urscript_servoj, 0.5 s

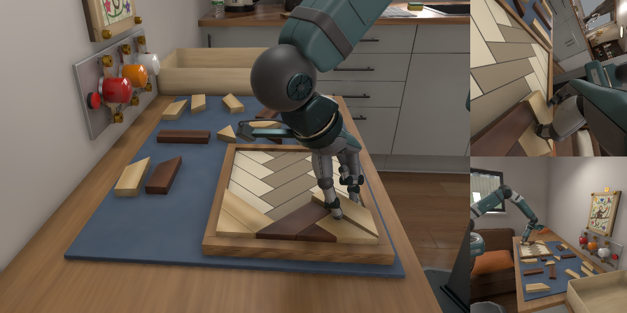R joints -7 47 88 83 148, 493 57 52, -12 31 -94, -85 -53 -6, 24, tips 15 20 124, 15 74 126, 7 45 64. Torso joints 578. Base. Camera 773 446 382, -24 -85 -48, -96 28 -2
servoj([-0.1198, 0.8222, 1.5357, 1.4422, 2.5799])
rq_move(190)
set_thumb([0.015, 0.020, 0.124])
set_index([0.015, 0.074, 0.126])
set_middle([0.007, 0.045, 0.064])
set_torso([0.578])
set_base([0.000, 0.000, 0.0000])

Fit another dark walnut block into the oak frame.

servoj([0.0509, 0.6429, 1.6938, 1.1664, 2.3208])
rq_move(135)
set_thumb([0.015, 0.006, 0.124])
set_index([0.015, 0.087, 0.126])
set_middle([0.007, 0.044, 0.073])
set_base([0.000, 0.000, 0.0002])
